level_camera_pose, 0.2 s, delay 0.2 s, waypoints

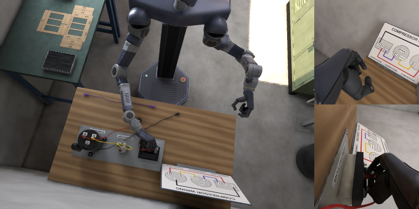R 12 1301 145, 4 43 -90, 94 -32 -11, 0, tips 8 42 102, 17 62 110, 6 45 63, -10 43 56, -22 42 51. L 475 1095 329, -62 64 -45, -59 0 80, 9, tips 17 -29 106, 18 -64 107, 7 -43 74, -10 -40 66, -21 -39 59. Base. Camera 1360, 5 95 32, 100 -5 0
R503825286504543410594468489000t500500500i500500500m500500500r500500500l500500500 L619774332438564455441500580009t500500500i500500500m500500500r500500500l500500500 B500500500

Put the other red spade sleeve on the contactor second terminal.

R503826286505544410594468490004t509489506i500500497m500499510r500496508l501498505 L619774331438564455441499580009l501500500 B500499500
